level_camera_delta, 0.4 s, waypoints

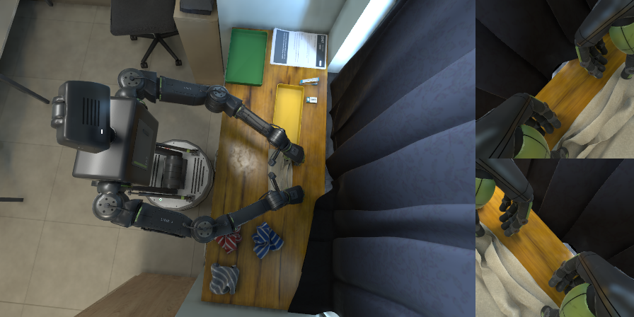R 250 1136 68, 5 100 5, 97 -6 23, 29, tips 15 25 125, 21 68 125, 4 69 125, -13 69 121, -28 71 109. L 258 1133 214, 4 100 -5, -92 6 38, 28, tips 15 -25 124, 21 -69 126, 4 -69 126, -13 -69 122, -28 -71 109. Base. Camera 1922, 0 98 20, 100 0 0

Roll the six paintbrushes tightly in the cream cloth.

R501505498500501501500t500500500i500500500m500500500r500500500l500500500 L500505500502500502500t500500500i500500500m500501500r500500500l500500500 B500500500
